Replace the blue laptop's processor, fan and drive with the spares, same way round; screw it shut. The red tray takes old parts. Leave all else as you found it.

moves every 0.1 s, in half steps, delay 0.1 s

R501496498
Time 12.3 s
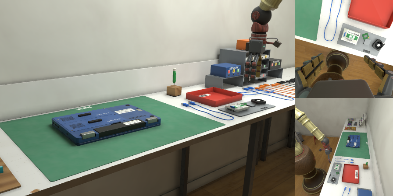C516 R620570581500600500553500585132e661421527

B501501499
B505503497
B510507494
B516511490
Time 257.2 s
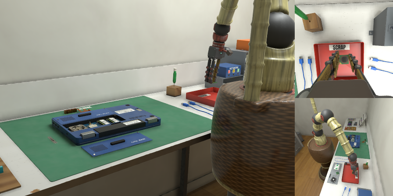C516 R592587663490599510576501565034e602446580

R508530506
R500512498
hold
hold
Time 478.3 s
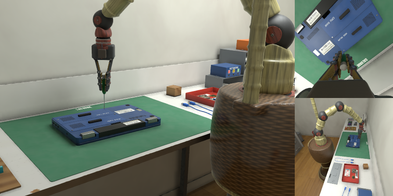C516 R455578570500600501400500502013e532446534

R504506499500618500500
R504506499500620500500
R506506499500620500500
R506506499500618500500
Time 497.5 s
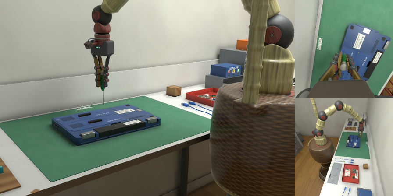C516 R454573567499600500588501452013e533444533

R489480451498394500500
R490488455498390499500
R490492455498390500500
R491492453498388500500
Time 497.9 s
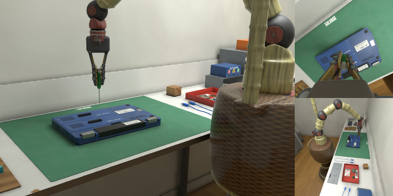C516 R451569557500600500597500526013e534441528

R491492453500388500500
R491492453500388500500
R489494453498390500500
R489496453498388500500
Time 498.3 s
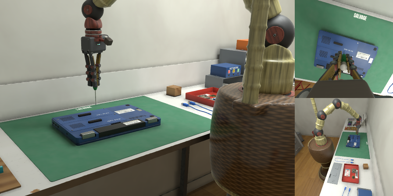C516 R449568547500600500548500588013e533440523

R490496455498388500500
R491496453500388500500
R491496453500390500500
R491496453498390500500
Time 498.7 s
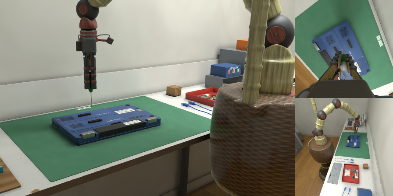C516 R446568537501600500471500596013e531441518

R491496453498388500500
R489498453498388500500
R489498453499388502500
R491498453499388502500
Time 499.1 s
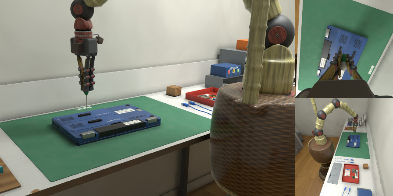C516 R443569527501600500411501545013e530441514

R492498455500388502500
R492500455500390500500
R489500453498390500500
R489502453498388500500
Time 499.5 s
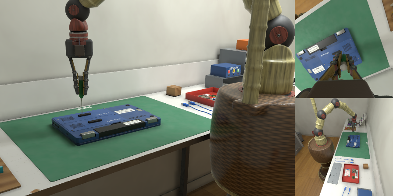C516 R441569518500600500405501468013e528442509

R489504453499390502500
R491510451498396500500
R490516449500406500500
R493520463500436500500
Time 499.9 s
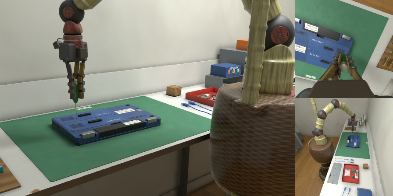C516 R438571508500600500454500411013e526443505

R497518478499468502500
R503510493
hold
R502494500500500500500
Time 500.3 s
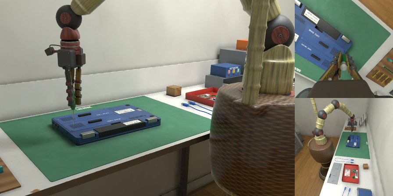C516 R437575504500600500475500403013e524446502

hold
hold
hold
hold
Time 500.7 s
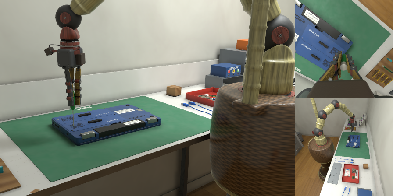C516 R437575503500600500475500403013e524446502

hold
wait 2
R498502500
R494510501
R494512501502498500500
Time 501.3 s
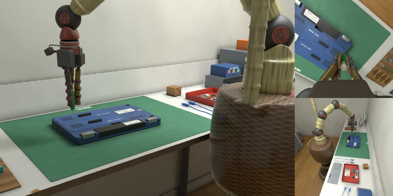C516 R436576504500600500475500403013e523446502

R496510501
R500508500500500502500
R504508501
R506506501
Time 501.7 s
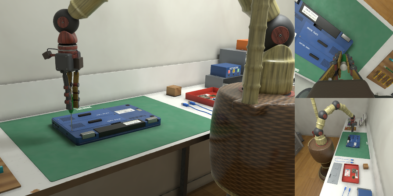C516 R435578504500600500476500403013e522449502

hold
hold
R506514499
R508518500
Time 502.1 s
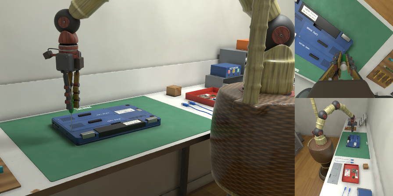C516 R435578504500600500476500403013e521449502

R508520500
R508520500
hold
hold
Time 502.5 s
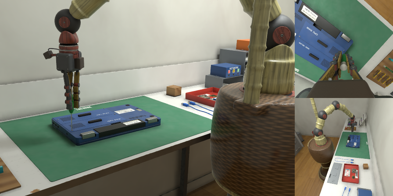C516 R435578504499600500476500403013e521449502

R508520498500544500500
R510520498500588500500
R510520498500608500500
R508520500500608500500
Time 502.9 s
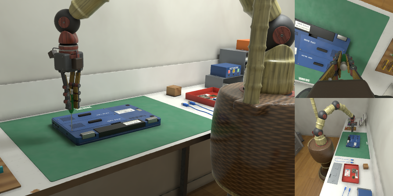C516 R435578504499600500441500420013e521449502

R508520500500610498500
R508520500500612498500
R508520498500612500500
R510520498502610500500
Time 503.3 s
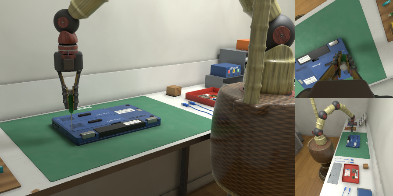C516 R435578504500600500401500485013e521450502

R510520498500610500500
R508520500500610500500
R508520500500610500500
R508520500500610498500
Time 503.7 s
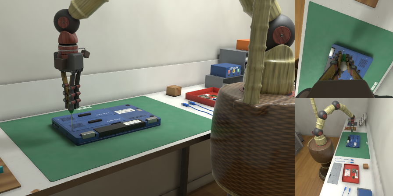C516 R435579503500600500414500551013e521450502

R508520500500610500500
R510520500500610500500
R510520500500612500500
R510520500500612500500
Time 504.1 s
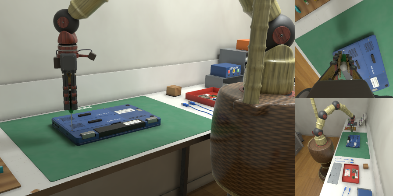C516 R435579503500600500474500597013e521450502

R508520500500610500500
R508520500500610500500
R508520500500610500500
R510520500500610500500
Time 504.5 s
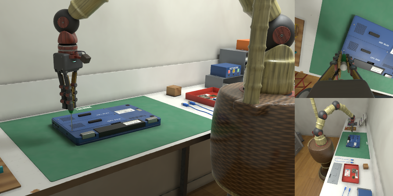C516 R435579504500600500550500586013e521450502

R510520500500612500500
R510520500500612500500
R510520500500612500500
R510520500500606500500
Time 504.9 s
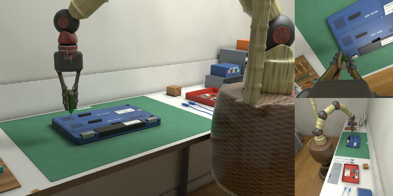C516 R435579504500600500597500526013e521450502

R502496500500468500500
hold
hold
hold
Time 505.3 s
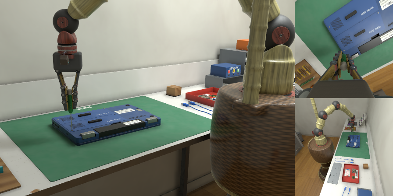C516 R434579504500600500598500520013e521449502

hold
R506482501
R505466505500498500500
R511454528500490500500
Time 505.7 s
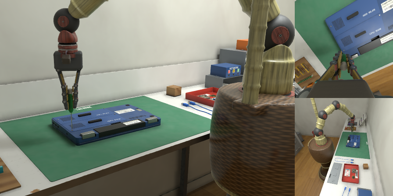C516 R435577504500600500598500521013e522448502

R521456557500480500500
R529464590498468500500
R536474609500456500500
R538486619500450500500
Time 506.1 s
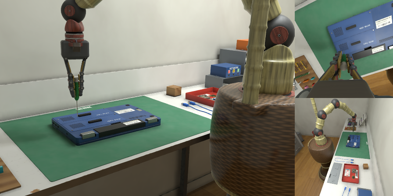C516 R439569518499600499593501538013e527443508

R539492622502446500500
R539496624502446500500
R539498624502446500500
R540504620500446500500
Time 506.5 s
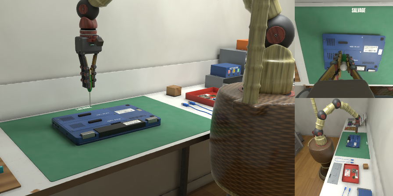C516 R446568543499600499572501569013e531441519

R537508615500450500500
R532516595502460500500
R523520575502470500500
R516522543502484500500
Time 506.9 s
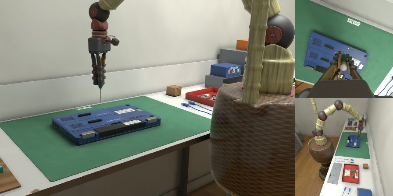C516 R452571566499600498546502589013e533443531

R509518521
R505510505
hold
hold
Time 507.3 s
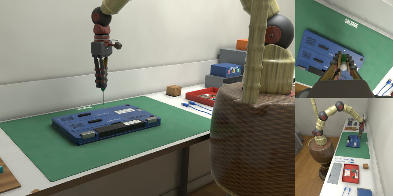C516 R454575570500600499542501591013e532445535

hold
hold
R502496500
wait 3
R506502499
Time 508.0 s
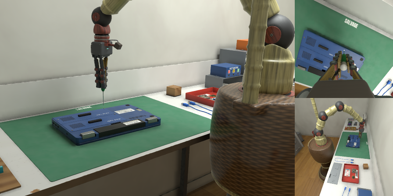C516 R454575570500600499542501591013e532445535

R507508496502500500500
R507512496
R505510497
R506510499
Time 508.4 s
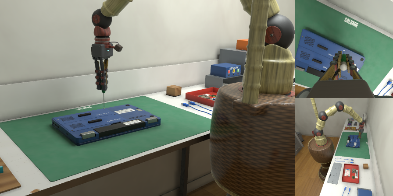C516 R454577570500600500542500591013e532446534

R506508499
R506504499
hold
R504504499
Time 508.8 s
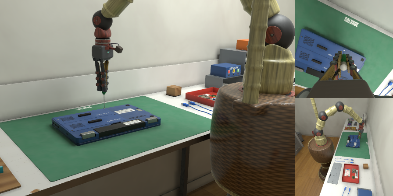C516 R455579570500600500542500591013e532446535

hold
R504506499
R506512499
R507516496
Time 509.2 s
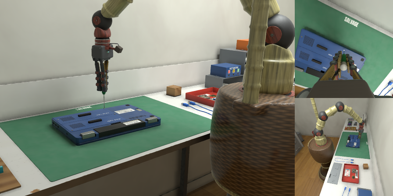C516 R454579570500600500542500591013e531447535

R507518496
hold
hold
R508518498500540500500
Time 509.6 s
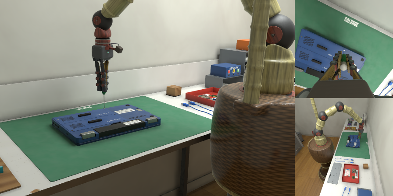C516 R455579570500600500542500591013e531447535

R508518498500582500500
R508518498500602500500
R508518498500604500500
R508518498500606500500
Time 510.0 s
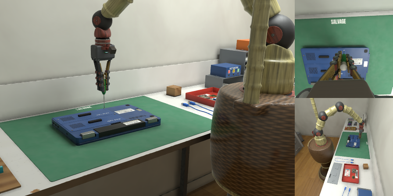C516 R455579570500600500583500555013e531447535

R502496500500478500500
hold
hold
hold
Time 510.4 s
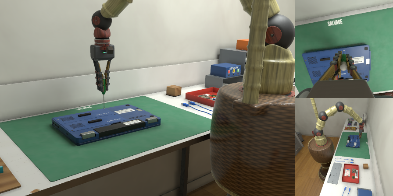C516 R454579570501600500583499555013e531447535

hold
R509508496
R511518495
R511520495
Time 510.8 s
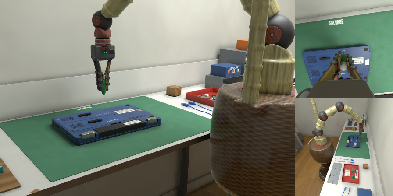C516 R455579570499600501583500556013e532446534

R509520496498502499500
hold
R507520496498500499500
R509520496
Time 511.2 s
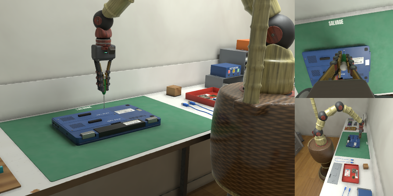C516 R455579570499600501583501555013e532446534

hold
R509520496498508499500
R507520496498546499500
R509520496498586499500
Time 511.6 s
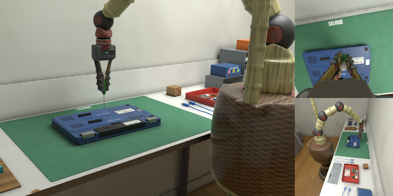C516 R455579570499600501586501551013e532446534

R510520498498608499500
R510520498500614498500
R510520498500614498500
R509520496500614500500
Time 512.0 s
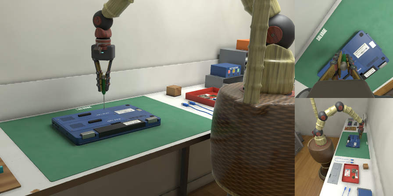C516 R455579570500600501598501478013e531447535

R509520496500614500500
R510520498500614500500
R510520498500614498500
R510520498500610498500
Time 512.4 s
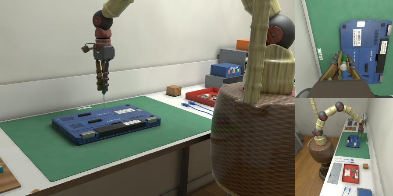C516 R455579570500600501552501414013e531447534

R502496500500472500500
hold
hold
hold
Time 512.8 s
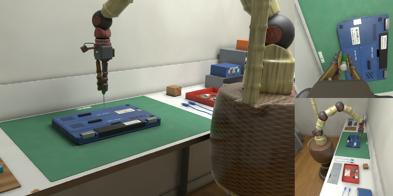C516 R455579570500600501553501415013e532447534

hold
R506480499
R507462504500498500500
R522440526500490502500
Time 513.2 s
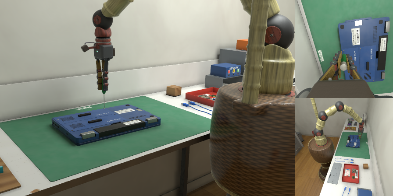C516 R455577570500600501554501416013e532446534

R544434547500482500500
R566442571498468500500
R578458587500454498500
R584474596500446500500
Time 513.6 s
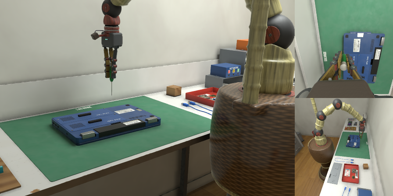C516 R465565581499600501568501426013e541439536

R587482599500444500500
R591488602500442498500
R594490603501440498500
R594492605502438500500
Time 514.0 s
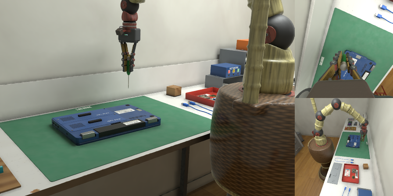C516 R482562602499600500591501459013e550436545

R594492605500438500500
R594492605500438500500
R594494605502438500500
R594496605501438498500
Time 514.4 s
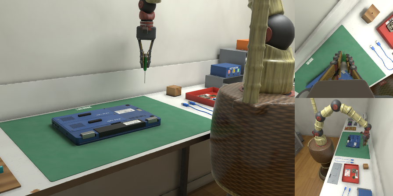C516 R501561625498600499600502503013e559436555

R594494605502440500500
R592496606502440500500
R591500602502440500500
R586508597501444498500
